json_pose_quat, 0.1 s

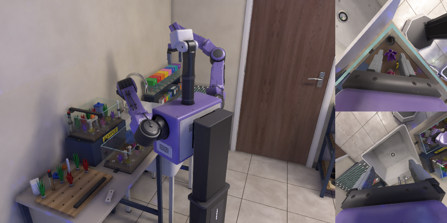R 474 -348 537, 0 0 -100, 0 100 0, 94. L 458 -45 74, -13 -22 -97, -85 53 0, 44. Base. Camera -699 858 929, 66 -63 -41, -70 -72 -1
{"right": {"position": [0.474, -0.348, 0.537], "rotation": [0.000, 0.000, -1.000, 0.000], "gripper": 0.094}, "left": {"position": [0.458, -0.045, 0.074], "rotation": [0.113, 0.483, -0.866, 0.064], "gripper": 0.044}, "base": [0.000, 0.000, 0.000]}

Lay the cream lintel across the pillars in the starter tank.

{"right": {"position": [0.473, -0.347, 0.538]}, "left": {"position": [0.454, -0.013, 0.127], "rotation": [0.108, 0.472, -0.873, 0.059], "gripper": 0.047}}
